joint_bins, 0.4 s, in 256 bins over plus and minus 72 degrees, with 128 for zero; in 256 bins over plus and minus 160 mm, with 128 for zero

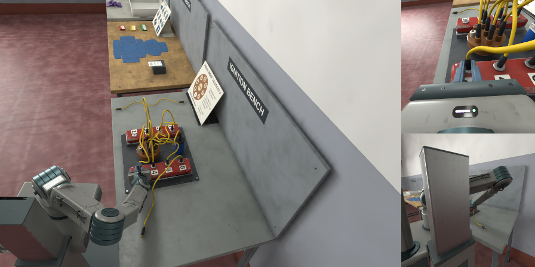R joints 133 71 57 133 25 17 48, 304 -293 102, 87 21 -45, 23 -97 1, 14. Torso joints 563. Base. Camera -518 -511 1210, 70 -8 -71, -3 -100 9

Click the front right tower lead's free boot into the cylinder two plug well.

128 128 128 127 128 129 128 67 129 128 128 128
